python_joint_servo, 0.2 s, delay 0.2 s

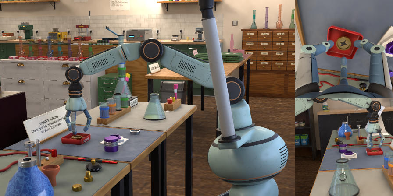R joints -31 47 55 -6 68 -145, 547 330 54, 0 1 -100, -100 5 0, 57, tips 0 -37 146, 32 19 146, -31 18 146. Torso joints 144. Base. Camera -682 1743 539, 51 -84 -18, -86 -52 -1
arm.servo_j([-0.532, 0.818, 0.962, -0.102, 1.184, -2.525])
arm.gripper.move(0.057)
arm.move_thumb(0.000, -0.037, 0.146)
arm.move_index(0.032, 0.019, 0.146)
arm.move_middle(-0.031, 0.018, 0.146)
torso.move(0.144)
base.move(0.000, 0.000, 0.000)

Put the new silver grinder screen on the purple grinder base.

arm.servo_j([-0.493, 0.615, 1.302, -0.100, 1.045, -2.552])
arm.gripper.move(0.059)
arm.move_thumb(0.000, -0.038, 0.147)
arm.move_index(0.033, 0.019, 0.147)
arm.move_middle(-0.033, 0.019, 0.146)
